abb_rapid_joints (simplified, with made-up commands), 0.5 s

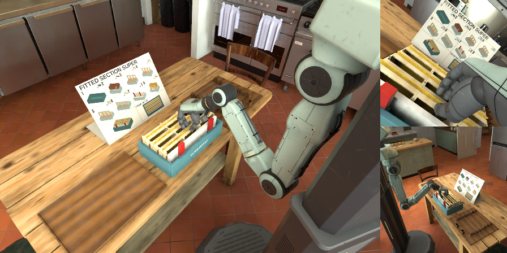R joints -18 -5 132 11 -87 -12, 467 187 135, 5 5 -100, 83 55 7, 17, tips 19 38 149, 30 74 150, 8 74 150, -13 49 79. Torso joints 637. Base. Camera -260 447 871, 68 -25 -69, -32 -95 2
MoveAbsJ [-18.0,-5.2,131.7,10.6,-86.5,-11.8], v10, fine, tool0;
g_MoveTo 17.1;
Set_thumb [19.4,37.7,148.9];
Set_index [30.4,73.9,149.8];
Set_middle [7.8,73.8,149.7];
Set_ring [-13.4,48.7,79.4];
Set_torso [637.0];
Set_base [0.0,0.0,0.0];

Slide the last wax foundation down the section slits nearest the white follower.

MoveAbsJ [-15.4,-0.3,135.9,12.4,-95.8,-11.9], v100, fine, tool0;
g_MoveTo 36.6;
Set_thumb [19.3,28.2,148.9];
Set_index [30.4,83.9,149.8];
Set_middle [7.8,83.2,149.7];
Set_ring [-13.4,48.5,79.0];
Set_base [0.3,0.0,0.0];
